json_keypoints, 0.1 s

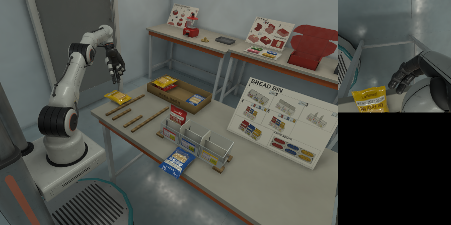R 564 273 88, -53 -75 -39, 45 14 -88, 52, tips 21 30 176, 34 103 178, 9 103 178, -14 57 94, -30 56 84. Base. Camera -212 -718 723, 67 46 -59, 61 -79 7
{"arm": {"points": [627.6, 363.0, 135.4, 547.7, 267.6, 120.0, 580.4, 277.8, 56.5], "thumb": [21.0, 29.7, 176.4], "index": [33.7, 103.1, 178.2], "middle": [9.0, 103.1, 177.8], "ring": [-13.8, 57.3, 93.7], "little": [-30.4, 55.7, 84.4]}, "base": [0.0, 0.0, 0.000]}

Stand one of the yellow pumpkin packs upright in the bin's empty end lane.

{"arm": {"points": [611.7, 373.9, 126.2, 546.0, 268.0, 113.0, 573.2, 283.8, 48.1], "thumb": [20.9, 29.7, 176.4], "index": [33.7, 103.3, 178.3], "middle": [8.9, 103.7, 177.6], "ring": [-13.9, 57.4, 94.4], "little": [-30.1, 55.7, 84.4]}, "base": [0.0, -0.1, -0.001]}
